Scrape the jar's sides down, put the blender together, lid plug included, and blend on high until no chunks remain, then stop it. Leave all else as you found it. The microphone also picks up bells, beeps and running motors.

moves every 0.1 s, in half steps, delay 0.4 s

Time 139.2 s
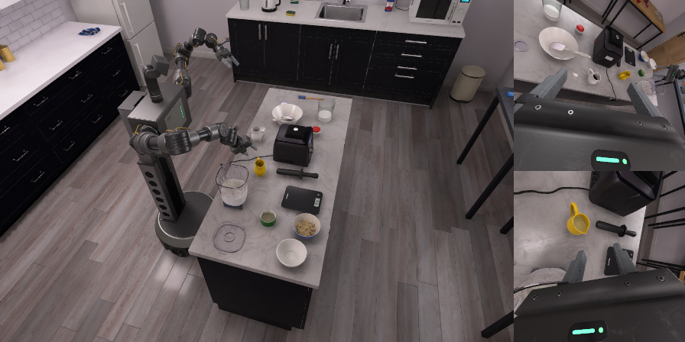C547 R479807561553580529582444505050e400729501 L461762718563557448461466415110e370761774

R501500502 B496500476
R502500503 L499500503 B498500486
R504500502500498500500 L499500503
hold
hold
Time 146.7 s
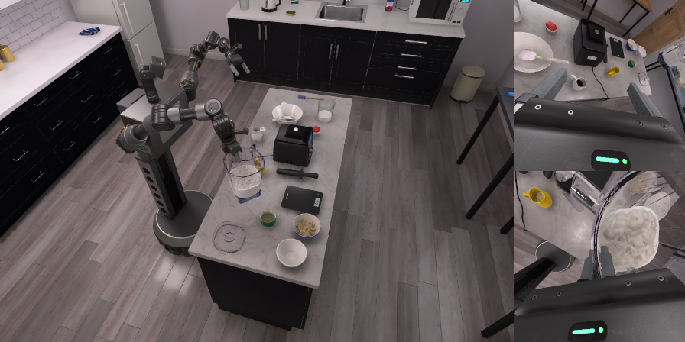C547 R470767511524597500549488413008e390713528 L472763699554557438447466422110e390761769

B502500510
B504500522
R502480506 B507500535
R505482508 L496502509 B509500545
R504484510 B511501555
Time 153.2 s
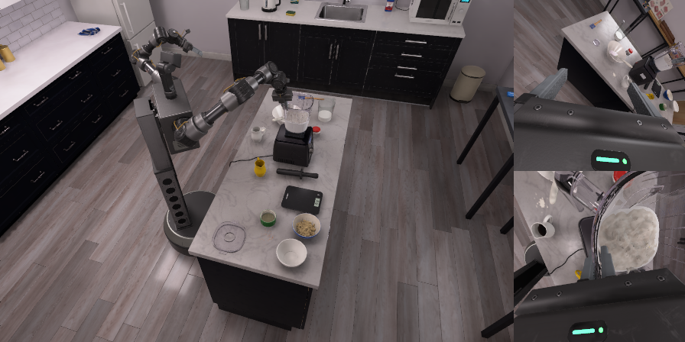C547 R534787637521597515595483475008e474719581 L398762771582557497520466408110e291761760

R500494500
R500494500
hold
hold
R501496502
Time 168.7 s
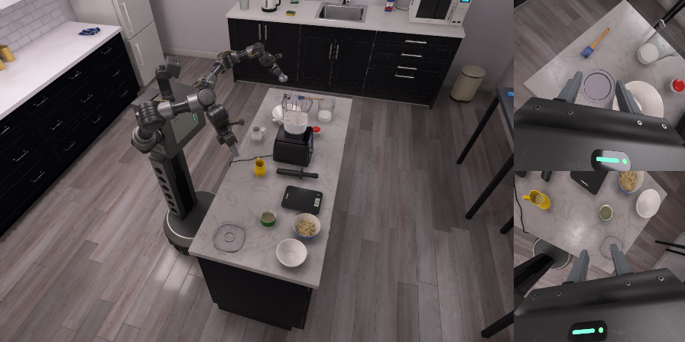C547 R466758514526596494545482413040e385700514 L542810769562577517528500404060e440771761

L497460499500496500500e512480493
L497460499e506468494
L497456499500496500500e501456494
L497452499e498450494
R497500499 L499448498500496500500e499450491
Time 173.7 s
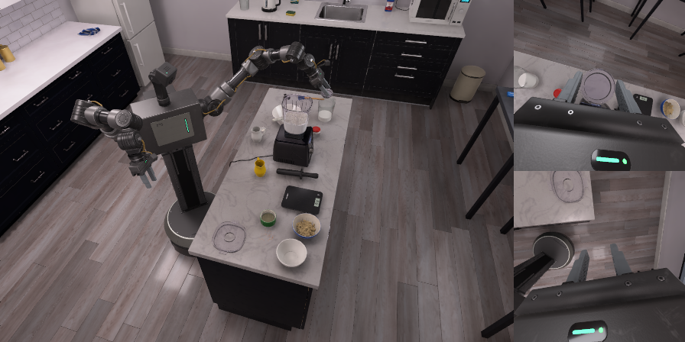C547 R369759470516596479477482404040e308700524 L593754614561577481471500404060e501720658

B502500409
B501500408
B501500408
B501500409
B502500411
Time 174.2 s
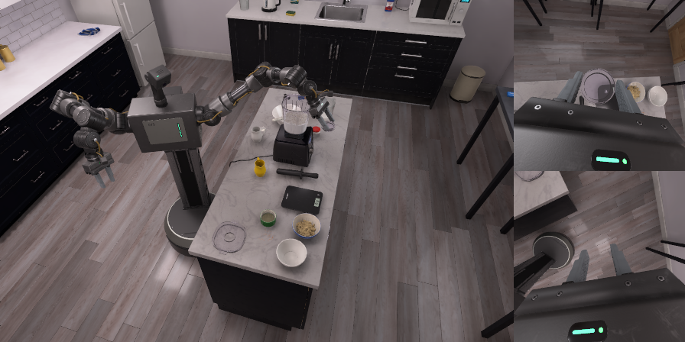C547 R325759474509596475450482415040e284700540 L581754547554577464445500417060e505720621

B502500412
B501500413
B501500416
B501500418
B501500420
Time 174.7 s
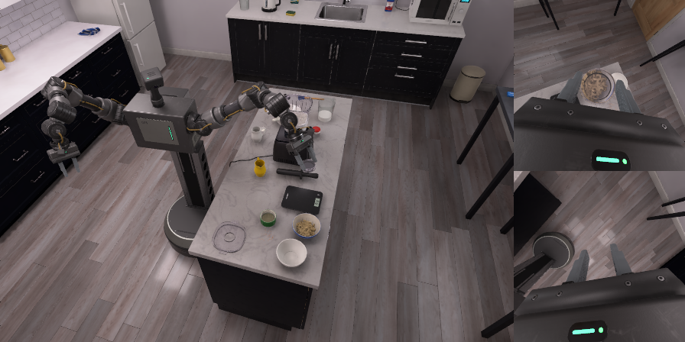C547 R276759495499596473424482438040e259700575 L541754475538577448419500441060e494720565

B501500423
L499500503 B501500428
B501500430
B501500434
B501500440
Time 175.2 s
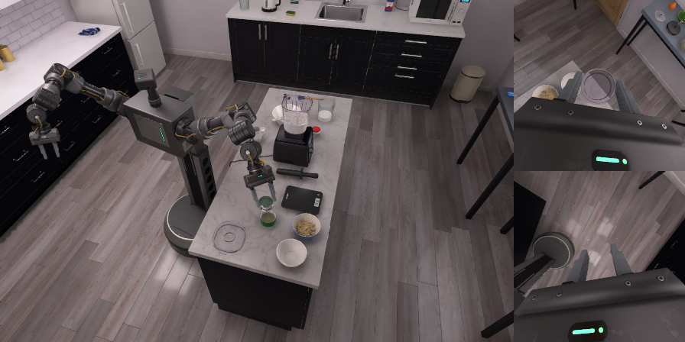C547 R243759524492596475409483462040e250700605 L491754429521577439406500467060e472720529

L503498501 B501500444
R502500499 B501500449
B501500454
L503500501 B501500459
B500500463
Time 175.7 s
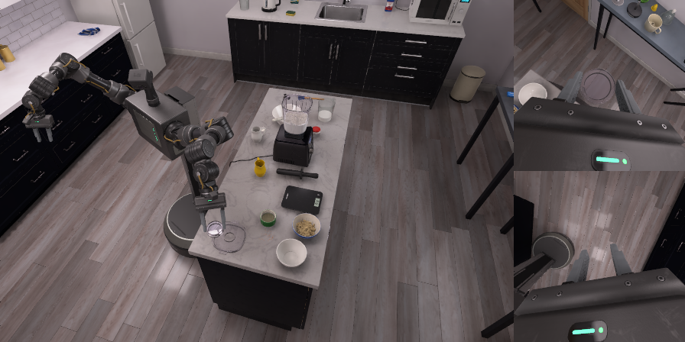C547 R225759551487596477403483482040e249700627 L448754406508577436401500487060e453720510

B500500469
L502498503 B500500475
R502498499 B501500481
L503500501 B501500486
R501500497 L503502501 B500500492
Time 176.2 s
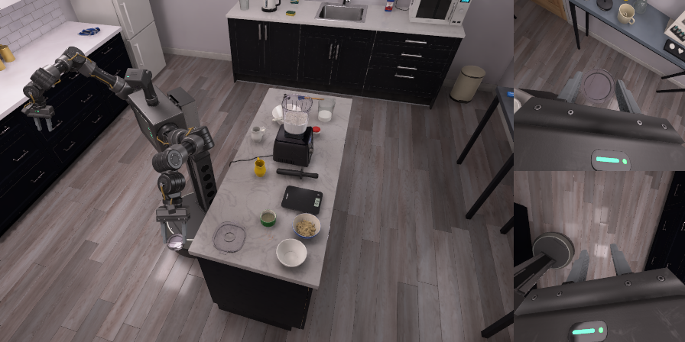C547 R216759572484596479402483497040e251700644 L414754395498577436400500502060e434720496

hold
L503500501 B502500502
B507500507
B511500511
B514500514
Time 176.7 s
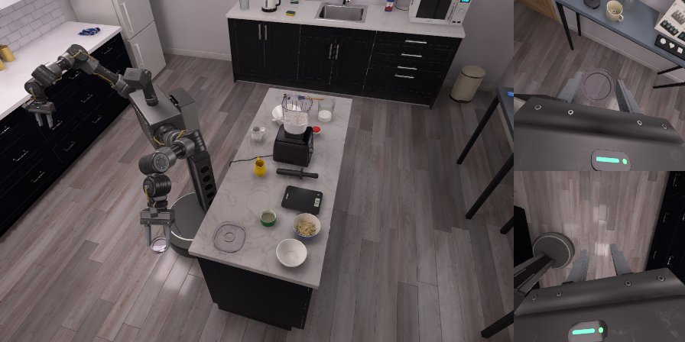C547 R213759579482596480402483502040e253700651 L402755393495577436400500508060e426720492

B518500517
B521501521
R502500499 L503498501 B525501525
B529501528
B533501529
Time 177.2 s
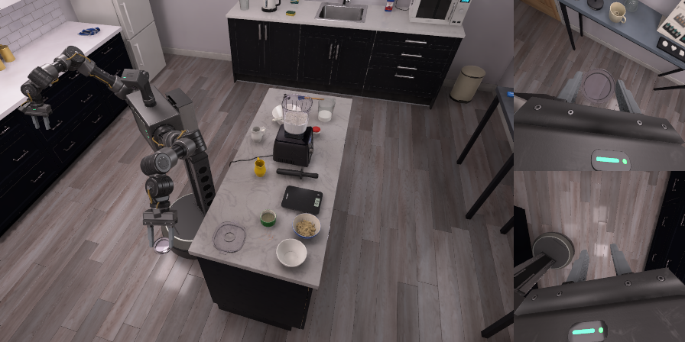C547 R210759571483596480402482499040e247700643 L406754391497576436400500504060e426720491

L497502499 B536501533
B540501537
L500500500 B543502541
B546502545
B549502547
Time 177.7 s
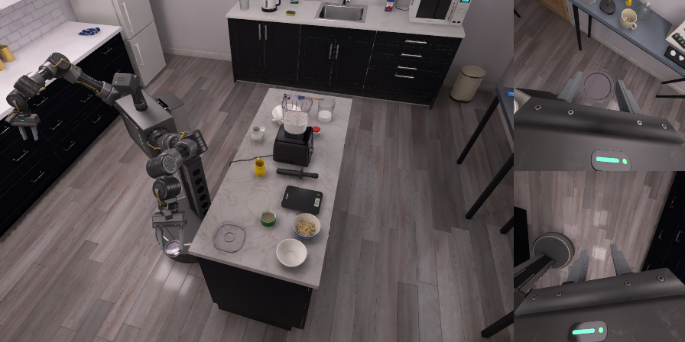C547 R204759546485596478402482488040e233700623 L418754388504576436400500494060e427720490

L502502499 B552502549
R499500498 B556503553
B558503556
R501500497 B561503558
B563504560
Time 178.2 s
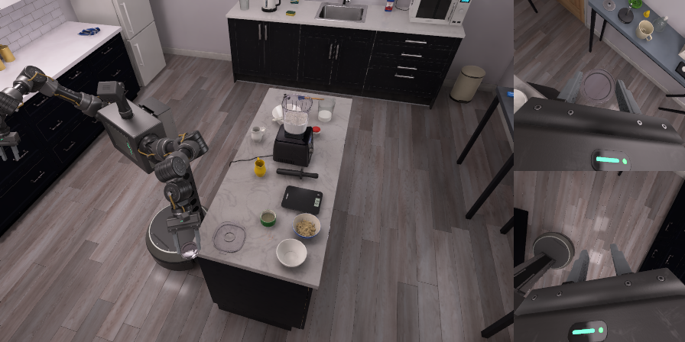C547 R199758508489596476405482473040e215700588 L435754386514576437402500478060e428720488

L503500501500498500500 B566504563
B567504563
B570505566
B572505569
B574505570
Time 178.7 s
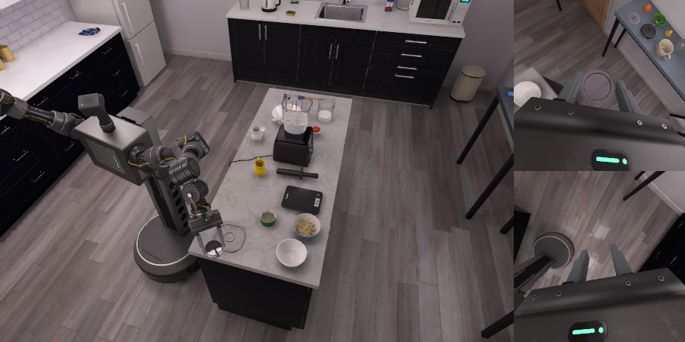C547 R202759457494596474413483454040e201700538 L458754388527576442409500458060e430720485

R502500496 B574505568
B576506573
B577506573
B579506574
B580506574
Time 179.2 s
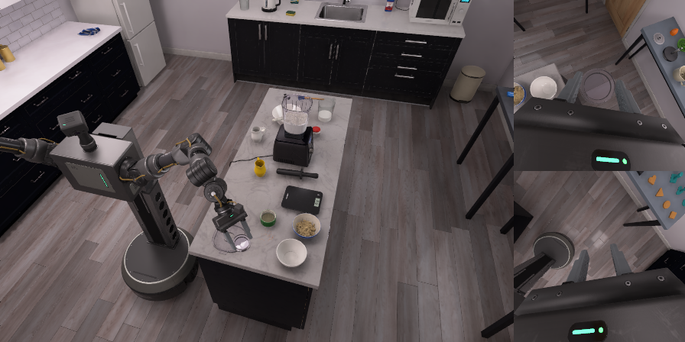C547 R218759399501596473427483434040e197700477 L484754395541576450423500436060e432720483

R502502496 B580506575
L503502501 B581506576
B582506577
B580506576
B580506576
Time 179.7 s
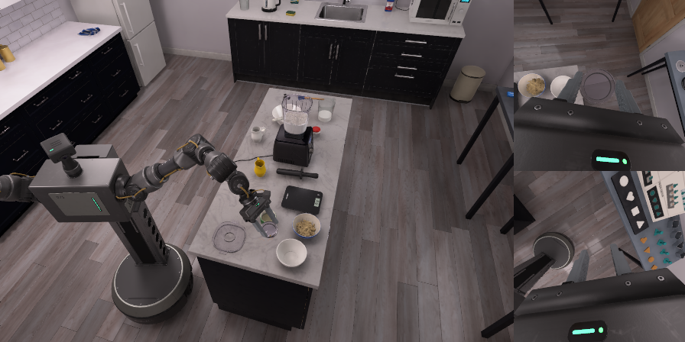C547 R252759342508596475447483417040e211700413 L509754410553576463443500418060e436720481

B580506575
B579506573
B579506573
B578506573
B577506571
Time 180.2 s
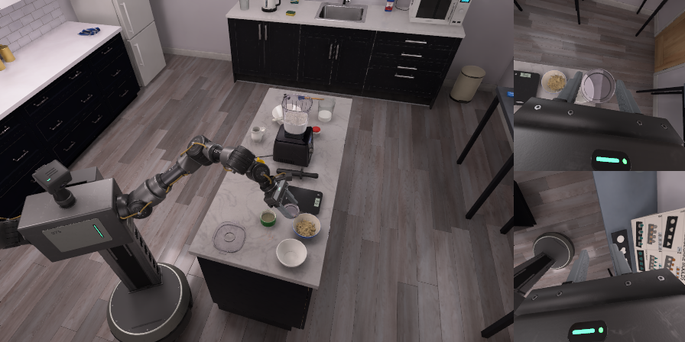C547 R297759300514596478470483406040e236700363 L528754430560576478465500406060e439720480

B576506571
B574505567
B574505566
B572505565
B569505564
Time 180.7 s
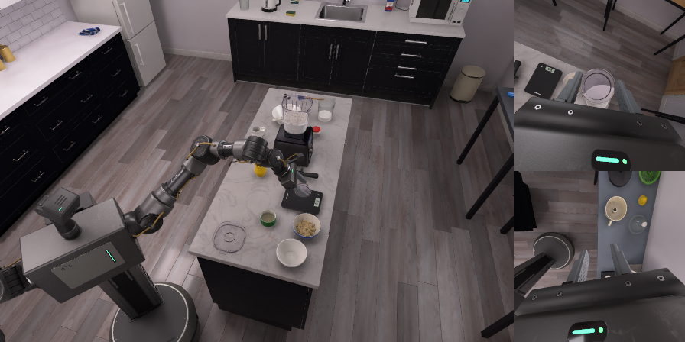C547 R361759266520596483500483402040e289700304 L543754459564576497495500400060e444720480

B568504561
L499500503 B566504558
B564503557
B561503555
B559503552
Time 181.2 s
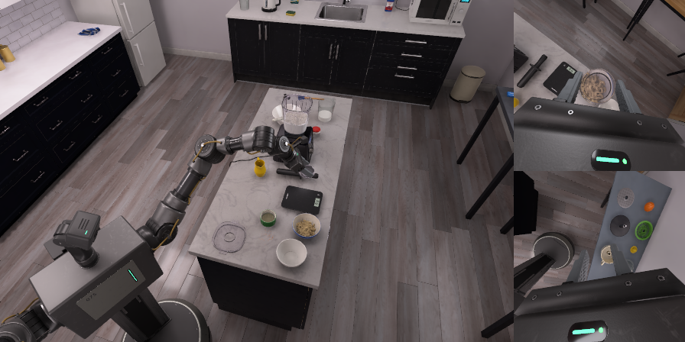C547 R420759253524596488524483404040e341700272 L549754485563576512520500402060e447720482

B555503550
B554502548
R498498501 B550502544
B548502543
L499498498 B544502541
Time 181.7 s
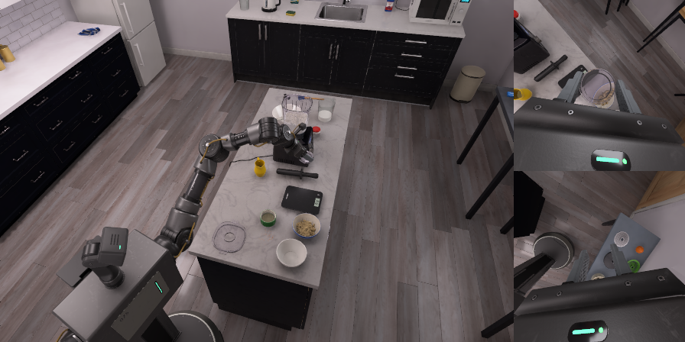C547 R471759254526596494543483412040e389700256 L549754508559576525540500408060e450720483

B541501536
B537501532
R496498500 L497498499 B534501530
B531501528
B527500523
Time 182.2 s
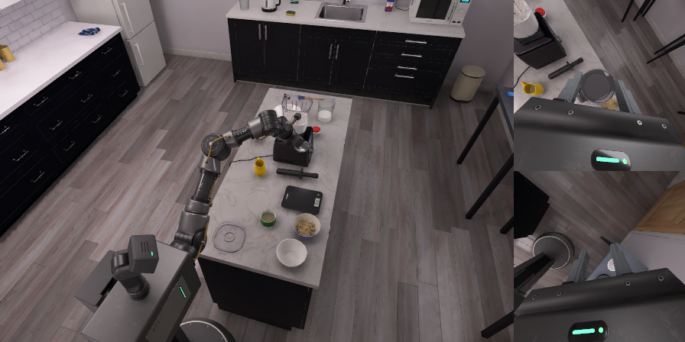C547 R509759261526596498557483419040e428700251 L546755525554577534554500416060e452720484

B523500520
B519500517
R493498497 L499496498 B516500516
L499498498500502500500 B513500513
B509500510
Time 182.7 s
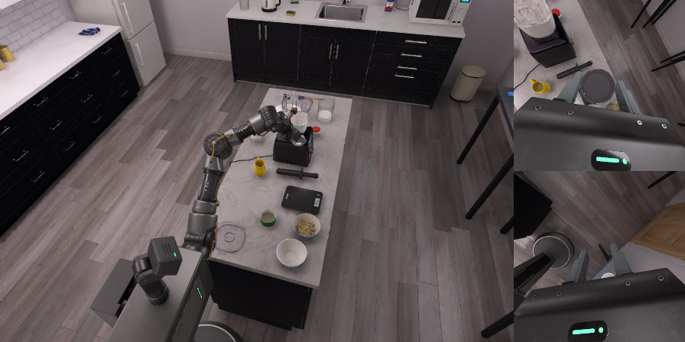C547 R532759269526596500564483425040e452700250 L544755534551577539561500421060e454720485

hold
hold
hold
hold
hold
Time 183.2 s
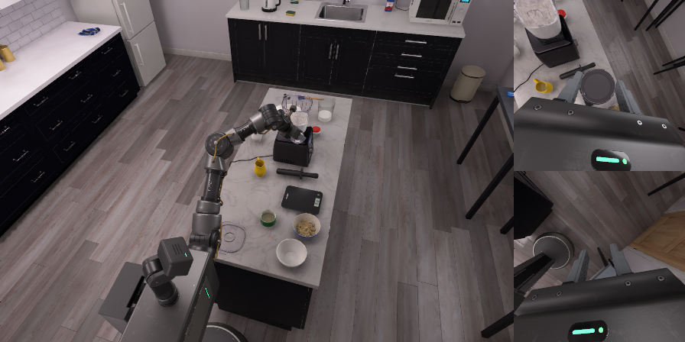C547 R540759272526596501567482428040e461700250 L543754538550577541564500423060e455720485

hold
hold
hold
hold
hold
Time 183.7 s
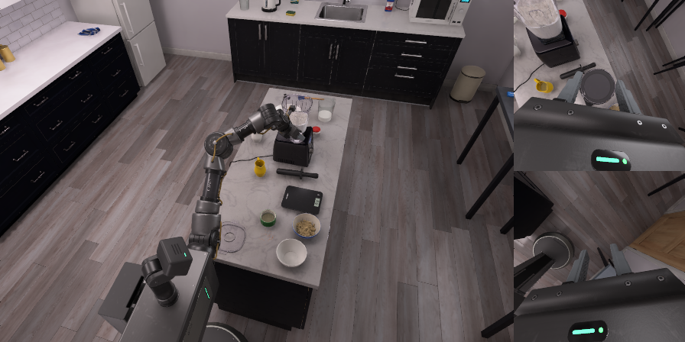C547 R540759272527596501567482428040e462700250 L542754538550577541564500423060e455720486

B505500498
B514500496
B526500492
B536500487
B546499483
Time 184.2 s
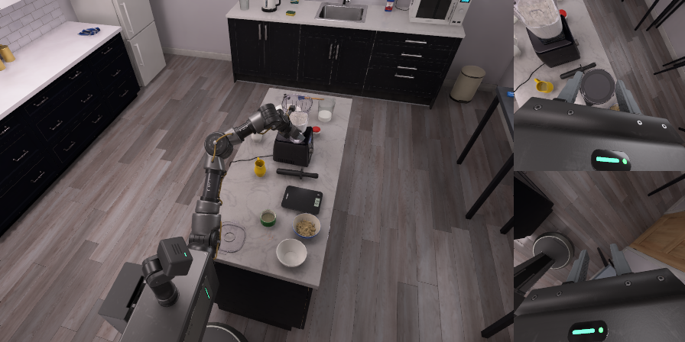C547 R540758272527596501567482428040e462700250 L542754538550576541564500423060e455720485

B554499480
B560499480
B565498480
R499500498 L502500499 B569498479
B573498479
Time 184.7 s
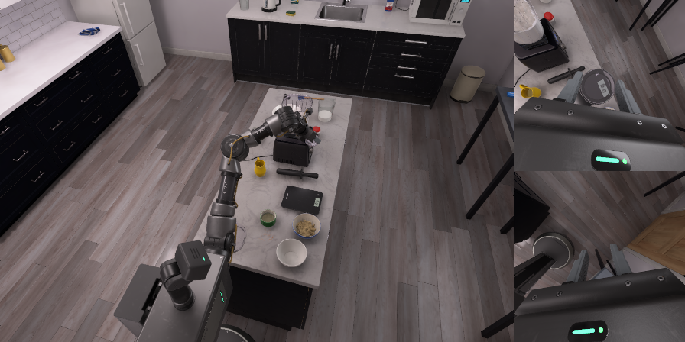C547 R553758264527596500564482426040e473700246 L564755530551577539561500421060e472720481

B572499481
B570498480
B567498480
B563499481
R496498500 L493496500 B556499486
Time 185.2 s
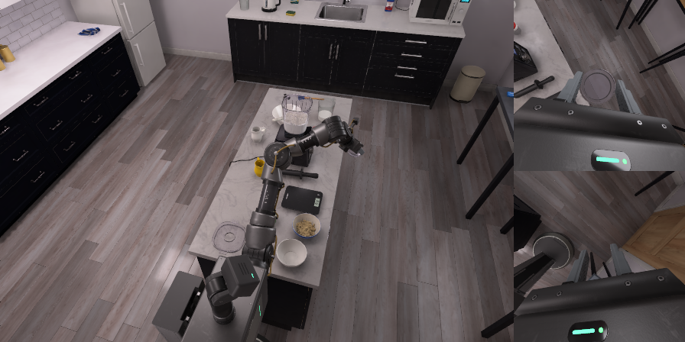C547 R580758245527596498559482421040e497700233 L611754509554577535555500417060e514720467

B548499486
B540499488
B529499492
B519500496
R492496503 B509500499
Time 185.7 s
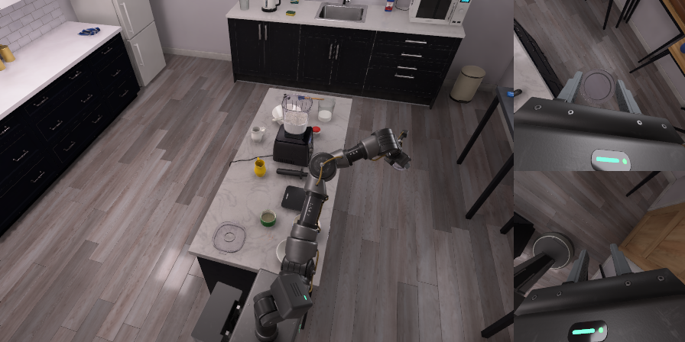C547 R606759223526596497553483417040e525700216 L656755485556577532549500413060e560720449

B504500502
B505500505
L498498501 B510500511
B515500516
B520500520
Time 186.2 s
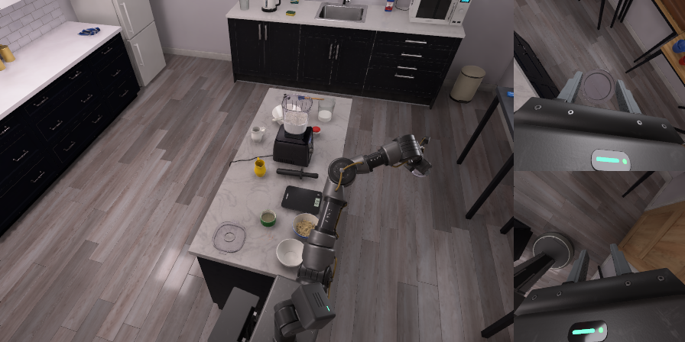C547 R613759218526596496552483416040e531700212 L666755478556577531548500412060e570720444

L504502500 B525500524
R503500501 B529500529
B533501535
R501500502 L498500501 B537501539
B542501542
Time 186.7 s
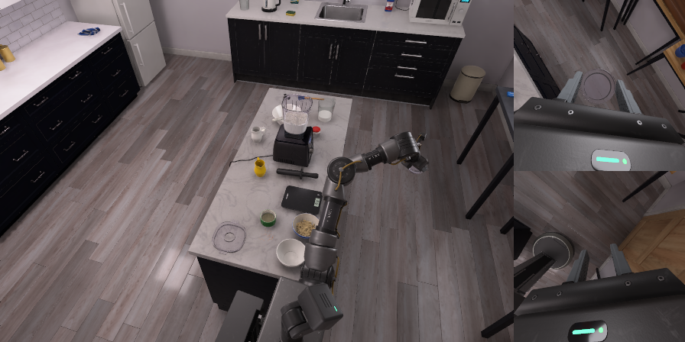C547 R626759222526596498556482419040e545700211 L664754484555577534553500415060e571720445

B546502544
B550502550
R503502501 B553502552
L499502503 B556503554
B559503560
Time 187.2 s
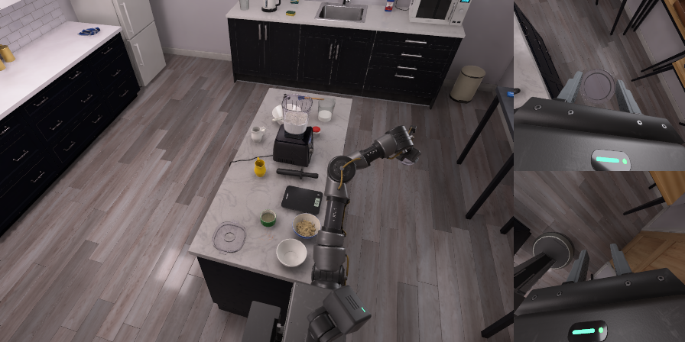C547 R656758233527596501567482428040e578700212 L658754499550577541564500423060e571720447

B562504562
B565504563
R501500502 B569504567
B570504567
R501500502 L498500501 B573505572
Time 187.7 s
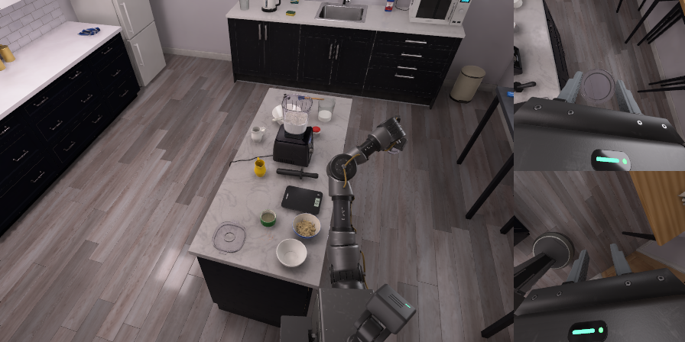C547 R693759255526596506579482441040e616700218 L648754516542576549576500436060e571720449

B574505573
R498498504 B576505574
B577506574
B579506578
B579506576
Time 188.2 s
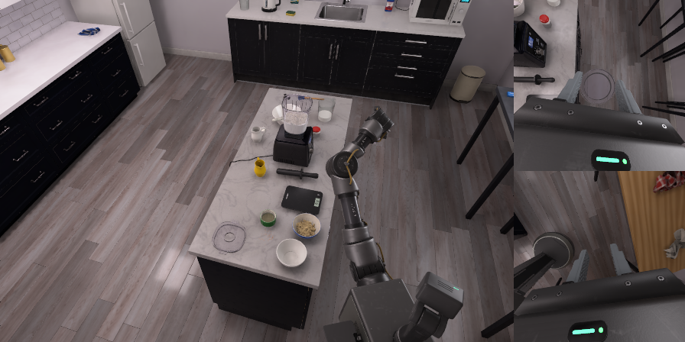C547 R742759299523596513592483465040e681700245 L626754538526576559591500459060e571720453

B579506575
B581506579
B580506578
B579506577
B579506577
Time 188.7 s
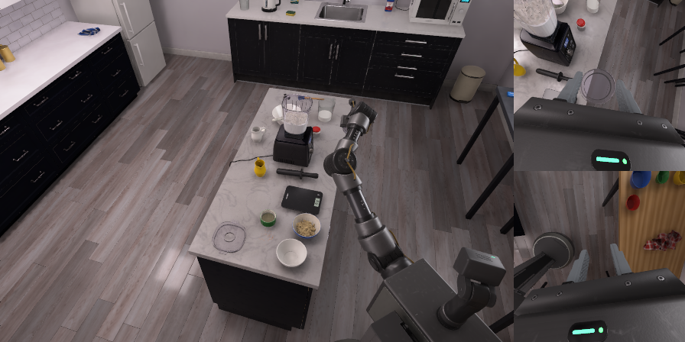C547 R774759349519596518598483488040e723700277 L604754553511577563598500482060e571720456

B578506575
B578506574
B577506574
B574506571
B573506570
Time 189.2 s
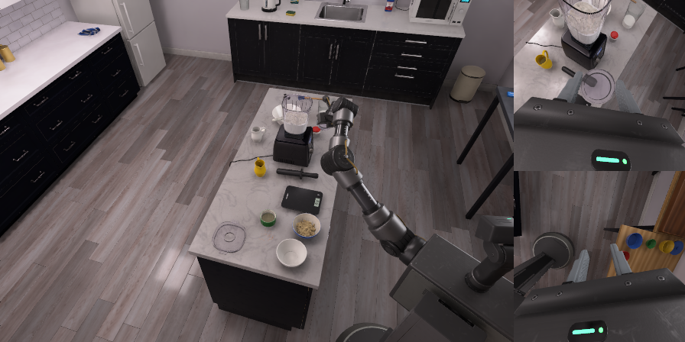C547 R795759420513596523597483519040e772700342 L570754562491577564599500513060e569720460

B570505567
B569505566
B566505563
B563505560
L500500500 B560504556
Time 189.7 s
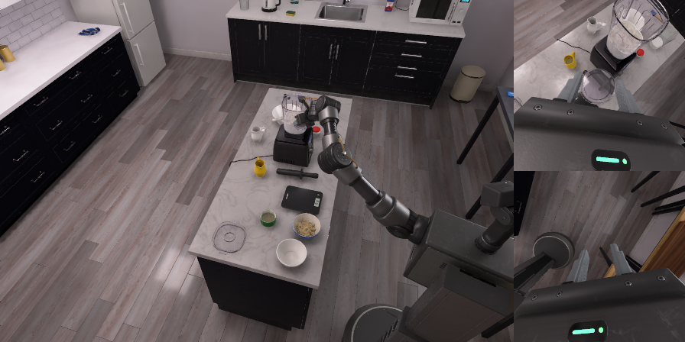C547 R796759477507596525590483541040e790700390 L544754562477577560593500536060e567720462

B557504552
R500498496 B553503548
B550503545
B547502541
B543502538
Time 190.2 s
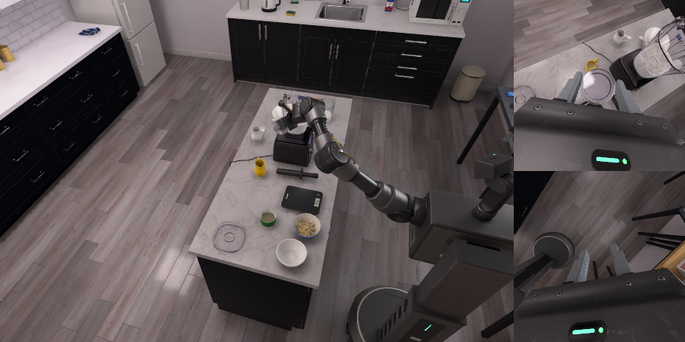C547 R784759531501596526578483560040e798700446 L519755556464577553582500557060e564720464

L501500502 B537502532
B534501529
B530501523
R502498496 B526501520
B520500516
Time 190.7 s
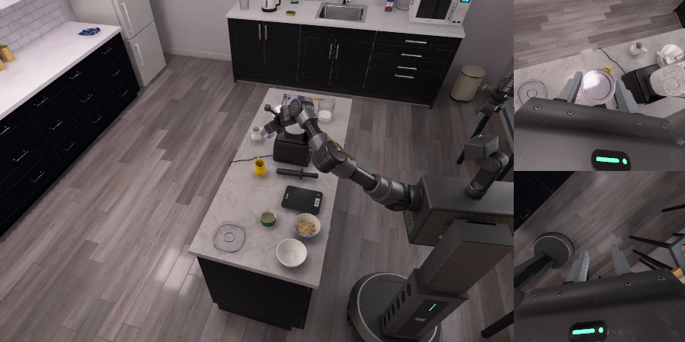C547 R767759568497596526567483573040e796700487 L502755548455577546572500570060e562720465

R503500498 L503498501 B516500511
B512500510
B507500507
hold
hold
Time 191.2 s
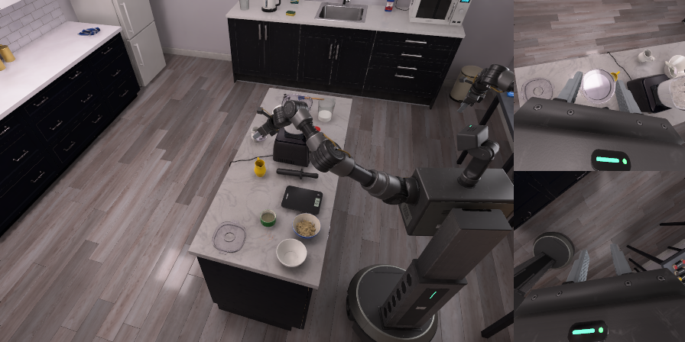C547 R756759587494596526560483578040e791700513 L494755544451577542565500576060e560720467

hold
hold
hold
hold
hold
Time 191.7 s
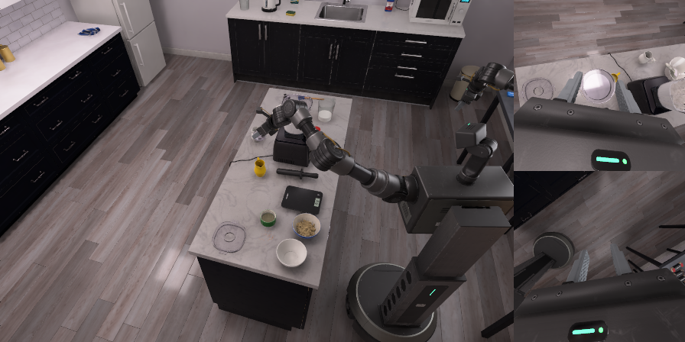C547 R755759589494596526559482579040e791700516 L493754544451577541564500576060e560720467

hold
hold
hold
L500500500
B501500501
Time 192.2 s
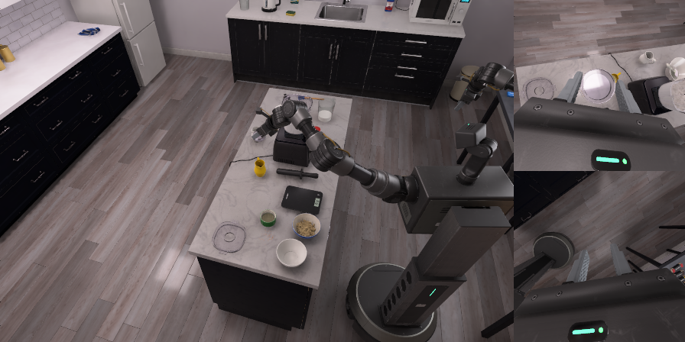C547 R754759589494596526559482579040e790700516 L493754543451577541564500577060e560720467

B505500508
B513500520
L500500500 B522501533
R494502506 L497502502 B530501544
B537502553
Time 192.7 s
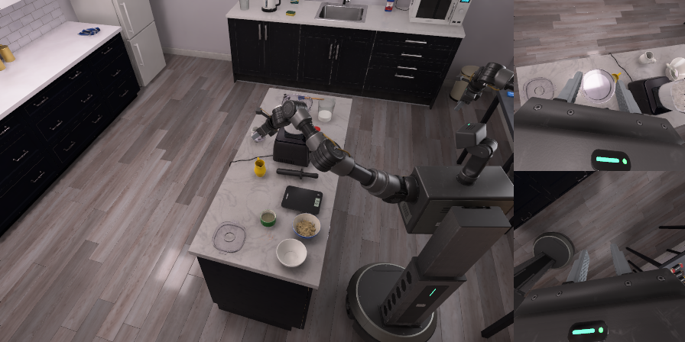C547 R754759589494596526559482579040e790700516 L493754543451577541564500577060e560720467

L497502502 B544502563
L499500498 B549503572
R498500501 B550503576
B551503579
R496498498 B550503578
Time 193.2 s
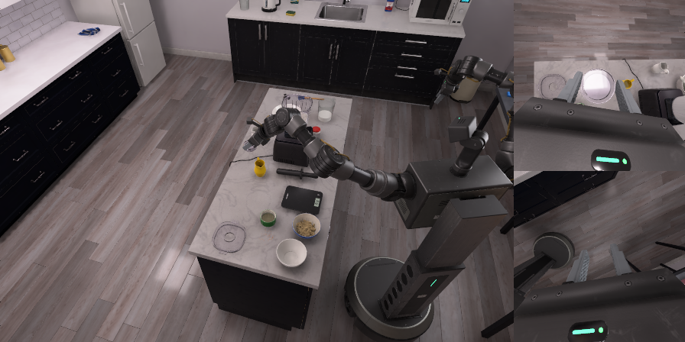C547 R726759613489596524543482588040e775700548 L478754519444576532549500587060e558720457

B548503575
B545503570
B539502560
L502498499 B531502548
R508498497 B523501537
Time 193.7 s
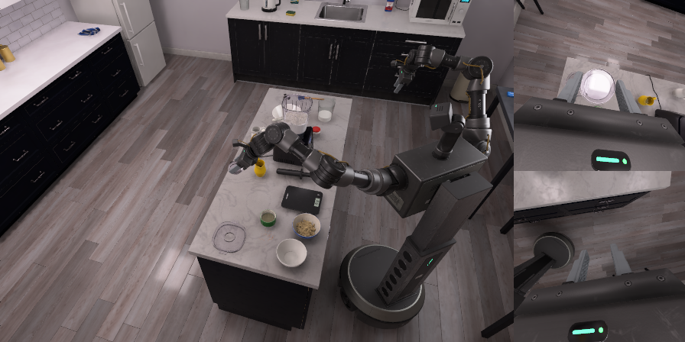C547 R677759639483596520518483597040e742700589 L464754481438577515524500597060e558720442

L504496500 B514501523
hold
R509498499 L507496503
hold
hold
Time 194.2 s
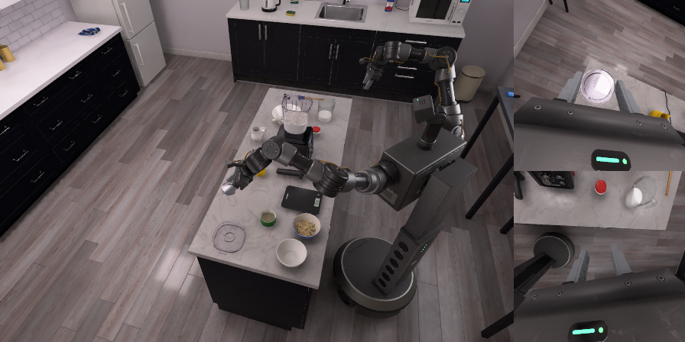C547 R647759647481597518503483598040e720700607 L460755459436577506509500600060e560720435

hold
hold
hold
L500498500
hold
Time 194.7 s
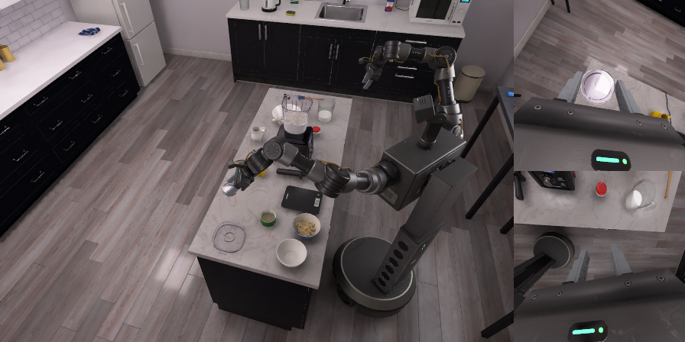C547 R647759647480596518502482598040e718700609 L461754458436576505508500600060e560720435

hold
hold
L498520504
L494542506
L492578510
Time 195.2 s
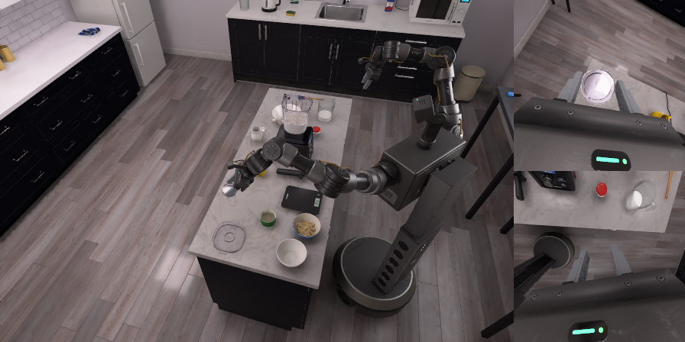C547 R647759647480596518502482598040e718700609 L461754457436577505507500600060e560720435

L488600515
L487618517
L486620519500498500500
L487620520
L488620519
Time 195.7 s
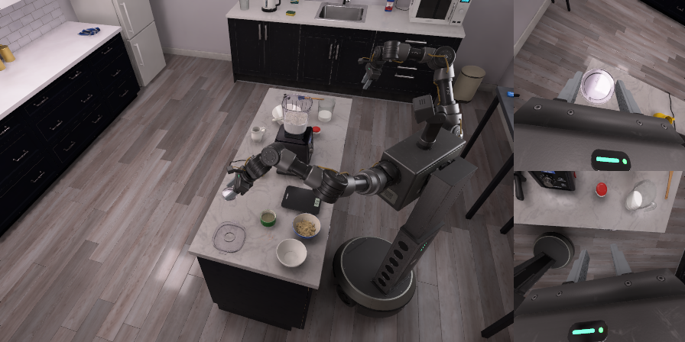C547 R647759647480596518502482598040e718700609 L459767459436576505507500600060e557728430

L488620519
L488620519
L487620517
L487620517
L487620517500498500500
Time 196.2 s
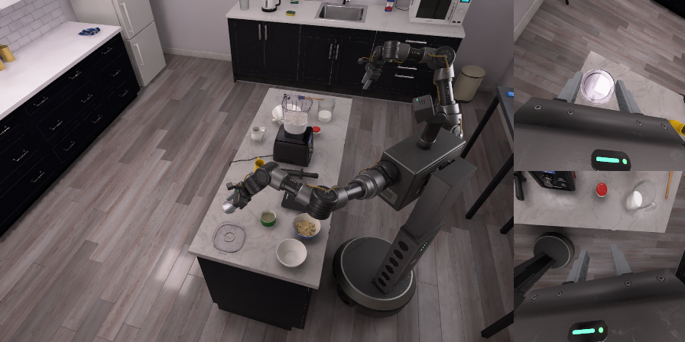C547 R647759647480596518502482598040e718700609 L456797464436577504506500600060e551745426

L488618519
L488620519
L487618517
L487620517
L486614516
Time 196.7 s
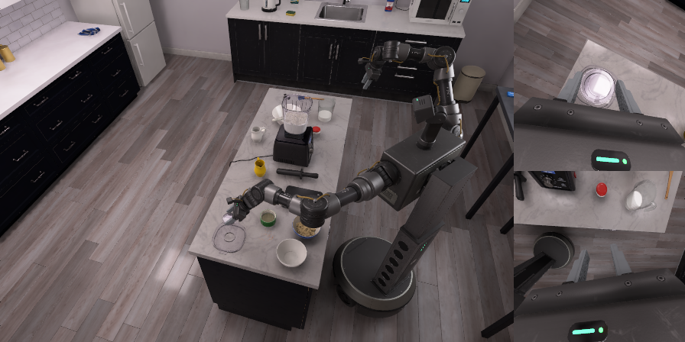C547 R647759647480596518502482598040e718700609 L453824468436577504506500600060e546757428

L490592514
L494562509
L498528504
L501510502
hold
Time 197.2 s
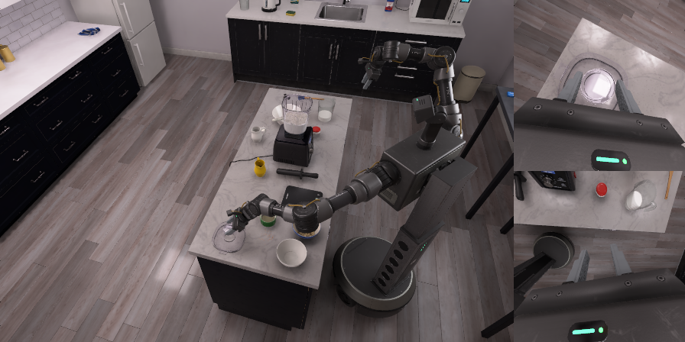C547 R646759647480596518502482598040e718700609 L449855472436577504506500600060e540778435

hold
hold
hold
L500498500500498500500
L502496499
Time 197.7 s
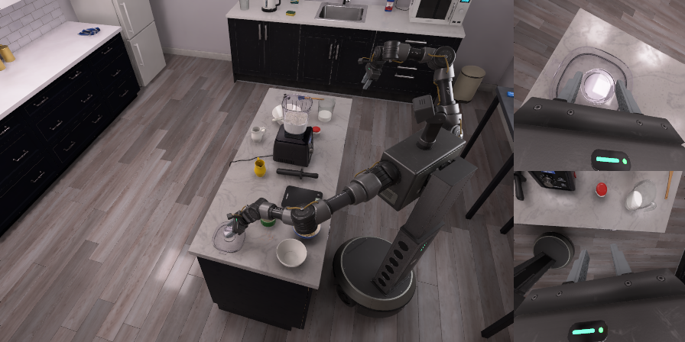C547 R647759647480596518502482598040e718700609 L449859473436577504506500600060e540781436

hold
L501498497
hold
hold
hold
